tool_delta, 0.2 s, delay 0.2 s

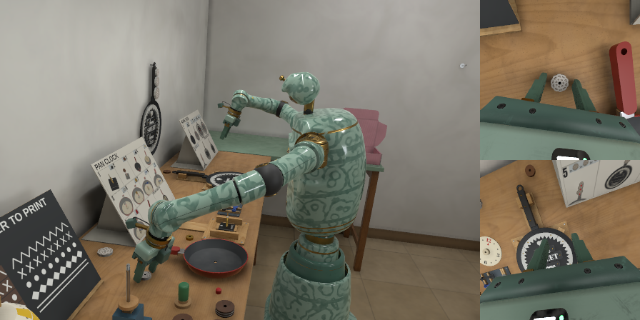R -51 416 1865, -33 94 7, 22 0 98, 44. L -221 617 918, -29 94 17, 48 -1 88, 50. Base. Camera 631, 2 28 96, 100 -8 0

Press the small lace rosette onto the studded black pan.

R500500500500500500500 L499501500501500499477 B500500500
